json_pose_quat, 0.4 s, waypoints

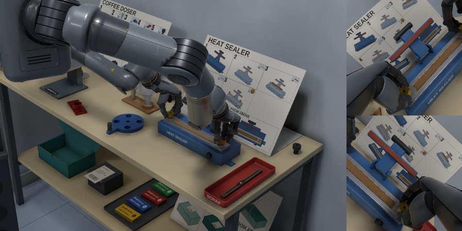R 591 -117 78, 0 -1 -100, 89 46 0, 16, tips 17 31 123, 25 64 124, 6 64 123, -13 42 57. L 505 100 77, 1 0 -100, -99 -16 -1, 16, tips 18 -32 122, 25 -66 125, 6 -63 124, -13 -42 57. Base. Camera -171 -1378 1001, 37 79 -50, 91 -41 2
{"right": {"position": [0.591, -0.117, 0.078], "rotation": [0.002, 0.521, 0.854, -0.003], "gripper": 0.016, "thumb": [0.017, 0.031, 0.123], "index": [0.025, 0.064, 0.124], "middle": [0.006, 0.064, 0.123], "ring": [-0.013, 0.042, 0.057]}, "left": {"position": [0.505, 0.100, 0.077], "rotation": [0.004, -0.762, 0.647, -0.005], "gripper": 0.016, "thumb": [0.018, -0.032, 0.122], "index": [0.025, -0.066, 0.125], "middle": [0.006, -0.063, 0.124], "ring": [-0.013, -0.042, 0.057]}, "base": [0.000, 0.000, 0.000]}

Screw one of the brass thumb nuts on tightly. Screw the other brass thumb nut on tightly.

{"right": {"position": [0.592, -0.120, 0.078], "rotation": [0.005, 0.819, 0.573, -0.002], "gripper": 0.001, "thumb": [0.019, 0.048, 0.117], "index": [0.024, 0.056, 0.122], "middle": [0.006, 0.058, 0.121], "ring": [-0.013, 0.041, 0.058]}, "left": {"position": [0.502, 0.097, 0.077], "rotation": [-0.002, -0.438, 0.899, -0.005], "gripper": 0.001, "thumb": [0.018, -0.048, 0.117], "index": [0.024, -0.052, 0.121], "middle": [0.006, -0.055, 0.121], "ring": [-0.013, -0.043, 0.056]}}
